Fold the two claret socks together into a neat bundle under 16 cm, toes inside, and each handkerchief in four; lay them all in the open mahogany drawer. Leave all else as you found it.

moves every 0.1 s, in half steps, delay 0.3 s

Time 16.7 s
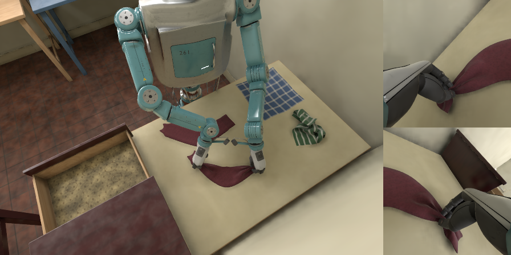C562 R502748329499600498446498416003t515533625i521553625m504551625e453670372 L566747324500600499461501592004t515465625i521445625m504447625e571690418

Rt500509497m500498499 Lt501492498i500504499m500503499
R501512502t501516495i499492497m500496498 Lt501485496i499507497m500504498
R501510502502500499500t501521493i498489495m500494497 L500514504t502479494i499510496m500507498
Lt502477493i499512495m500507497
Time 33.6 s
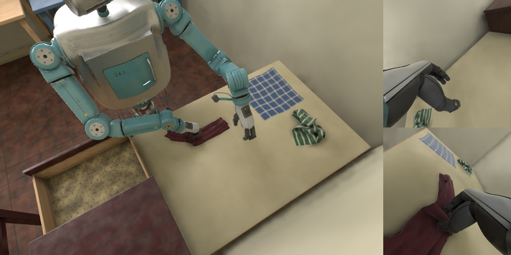C562 R493747369501600500600499505012t515529625i521556626m504556625e399689353 L544693347500600500452500588056t515489624i521418626m504418625e527682430

Ri500494499m500495500
Ri500493498m500494499
R495512498t501512498m500497499
Rt503526492i499486494m501494496
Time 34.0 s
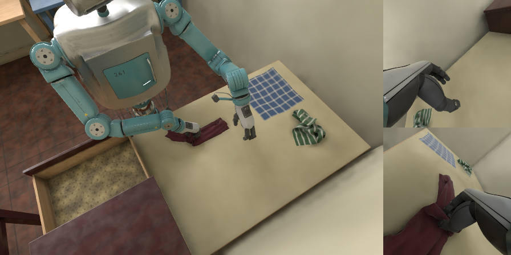C562 R493747369501600500600499505009t514528625i521552626m504552626e399689353 L544693347500600500452500588056t515489624i521418626m504418625e527682430

Rt505538484i497479489m501490493
Rt505541481i496476487m501487492
R497510499t505540482i495478488m501487493
Ri496477488
hold
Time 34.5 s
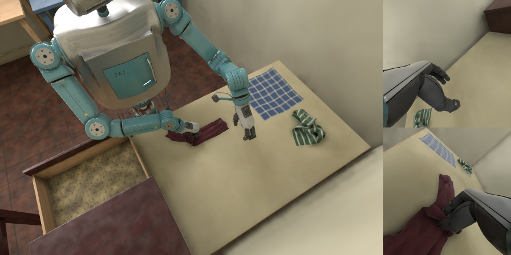C562 R493747369500600500600500505005t515530625i523550625m504552625e399689353 L544693347500600500452500588056t515489624i521418626m504418625e527682430

Ri497476487m499486493
hold
Rt505540482
Rt506541481i497475487m503486493
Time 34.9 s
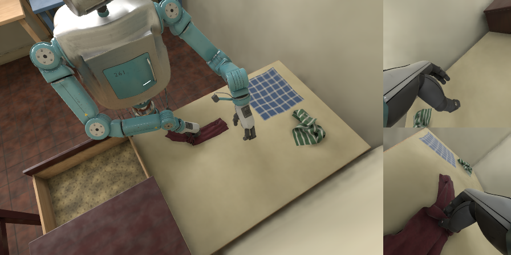C562 R493747369500600500600500505005t515531625i521550625m505552625e399689353 L544693347500600500452500588056t515489624i521418626m504418625e527682430

hold
R499494498
R497484499
R497458499m501485492
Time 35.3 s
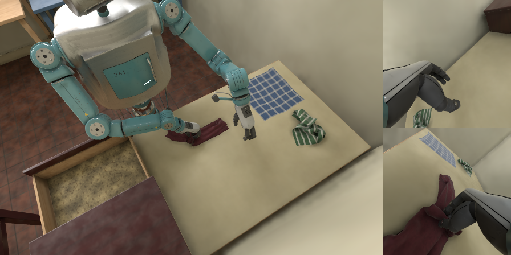C562 R493747369500600500600500505005t514530625i521550625m503551626e399689353 L544693347500600500452500588056t515489624i521418626m504418625e527682430

R497426499
R500402500
R500392500
R499390498
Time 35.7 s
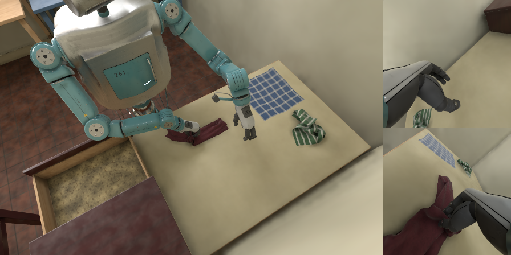C562 R493741369500600500600500505005t514530625i521549625m505552626e398687350 L544693347500600500452500588056t515489624i521418626m504418625e527682430

R499390498e518454469
R491392493
R481396484
R469404472
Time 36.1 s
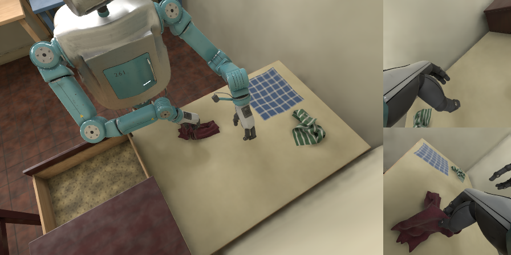C562 R493718369500600500600500505005t514530625i521549625m505552626e401679344 L544693347500600500452500588056t515489624i521418626m504418625e527682430

R459408463
R452410457
R451412455
R451414453
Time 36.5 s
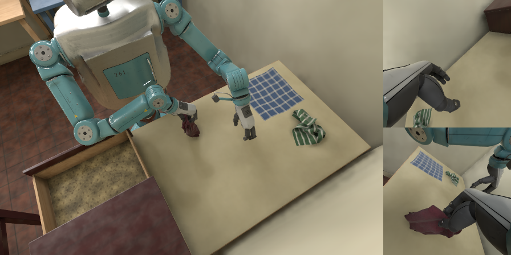C562 R488696365500600500600500505005t514530625i521549625m505552626e399670336 L544693347499600500452500588056t515489624i521418626m504418625e527682430

R448418452
R442432448498496501500
R435450442496492500500
R427470437494488500500
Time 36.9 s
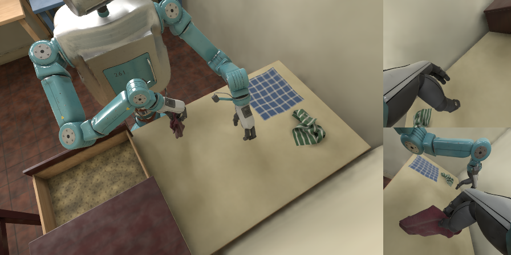C562 R477677355500600500600500505005t514530625i521549625m505552626e392661329 L544693347499600500452500588056t515489624i521418626m504418625e527682430

R420488431491484499500
R417498428491482499500
R417498428490482497500
R417498428490484497500
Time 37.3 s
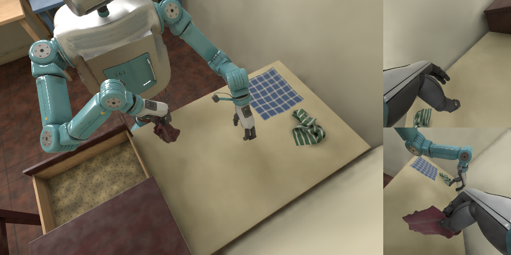C562 R462668342501600496599499512005t515530625i521549625m505552626e377658324 L544693347499600500452500588056t515489624i521418626m504418625e527682430

R417498428491484499500
R417498428491482499500
R416498426490482497500
R416498426490482497500
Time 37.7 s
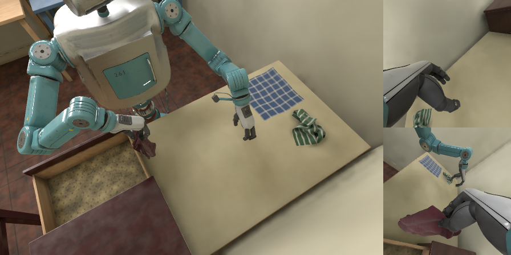C562 R444667327504599489597498524005t515530625i521549625m505552626e358658324 L544693347499600500452500588056t515489624i521418626m504418625e527682430

R416498426491482499500
R419498429491484499500
R423498432489484500500
R434500443491486499500
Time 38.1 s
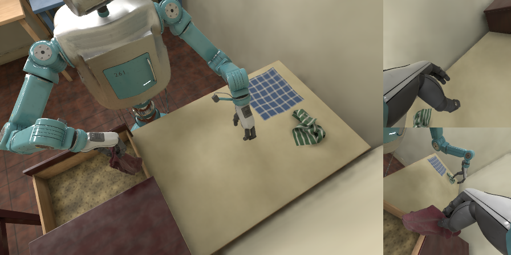C562 R426667311508598483593498537005t516530625i521549625m505551626e343656327 L544693347499600500452500588056t515489624i521418626m504418625e527682430

R454500461494490500500
R475500476496494500500
R490498491
R497500499
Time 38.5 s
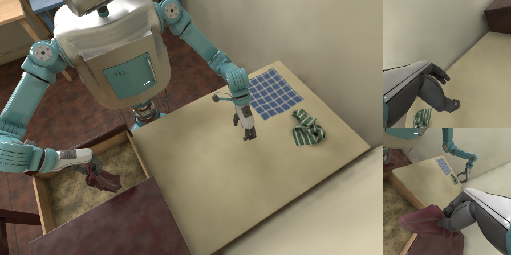C562 R411667298511597479589500546005t516530625i521549625m505551626e336654330 L544693347500600500452500588056t515489624i521418626m504418625e527682430

hold
hold
hold
hold
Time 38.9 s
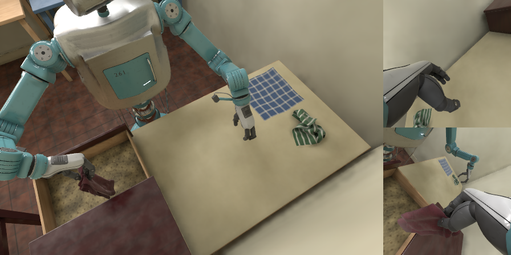C562 R409666296512597477588500548005t516530625i521549625m505551626e336654330 L544693347500600500452500588056t515489624i521418626m504418625e527682430

hold
hold
hold
hold
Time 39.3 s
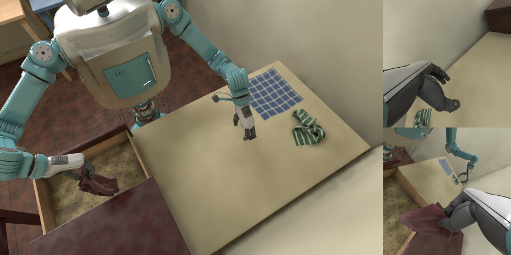C562 R409667296512597477588501548005t516530625i521549625m505551626e336654330 L544693347500600500452500588056t515489624i521418626m504418625e527682430

hold
hold
hold
hold
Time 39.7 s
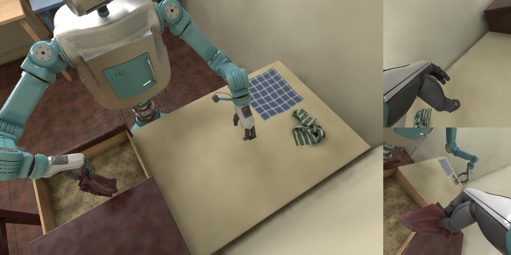C562 R409667296512597477588501548005t516530625i521549625m505551626e336654330 L544693347500600500452500588056t515489624i521418626m504418625e527682430

hold
hold
hold
hold
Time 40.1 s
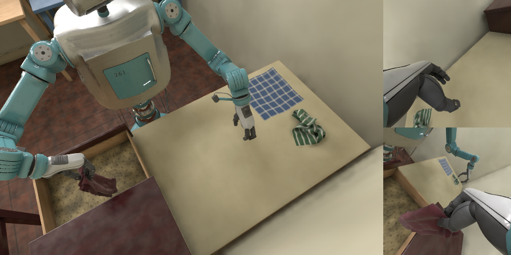C562 R409667296512597477588501548005t516530625i521549625m505551626e336654330 L544693347500600500452500588056t515489624i521418626m504418625e527682430

hold
hold
hold
hold
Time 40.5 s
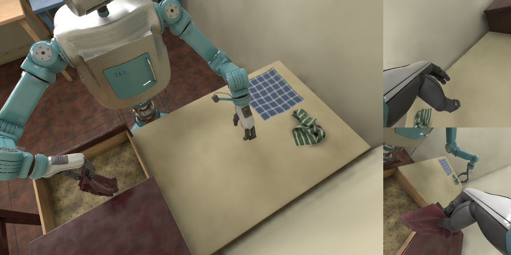C562 R409667296512597477588501548005t516530625i521549625m505551626e336654330 L544693347500600500452500588056t515489624i521418626m504418625e527682430

hold
hold
hold
R500512500
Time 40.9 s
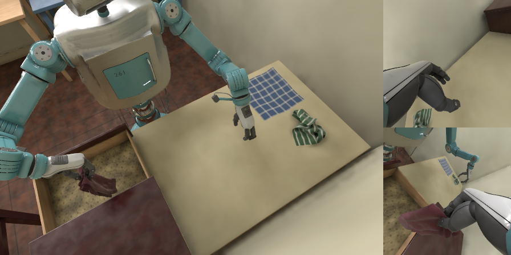C562 R409667296512597477588501548005t516530625i521549625m505551626e336654330 L544693347500600500452500588056t515489624i521418626m504418625e527682430

R501528502
R501552502499500498500
R503572501497500499500
R503584503497500499500
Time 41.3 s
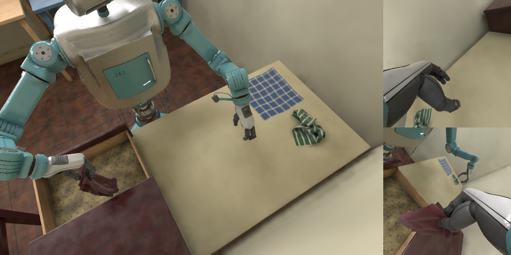C562 R409668296512597477588501548005t516530625i521549625m505551626e335655330 L544693347500600500452500588056t515489624i521418626m504418625e527682430

R506588504497500497500
R512586508e487526521
R521582513497500499500
R534572521
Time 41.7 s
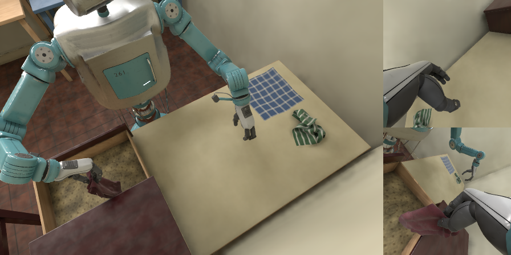C562 R410686296513596476588500548005t516530625i521549625m505551626e332662335 L544693347499600500452500588056t515489624i521418626m504418625e527682430

R548566528
R556560531
R553560530501500497500
R534558519504500494500
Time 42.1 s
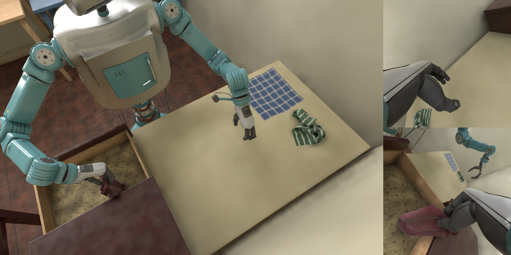C562 R417702300513596474588500548005t516530625i521549625m505551626e333668337 L544693347500600500452500588056t515489624i521418626m504418625e527682430

R510556504511500489500
R481550486517500482500
R461546473521500476500
R447546465524500473500
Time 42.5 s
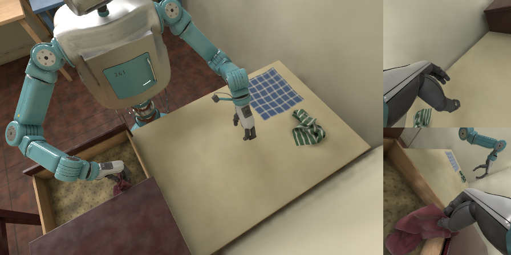C562 R424713304516596477588497548005t516530625i521549625m505551626e338675339 L544693347500600500452500588056t515489624i521418626m504418625e527682430

R444550464524498473500
R446554464521496472500
R452554466519496473500i497474486m500484491
R462542475513498479500
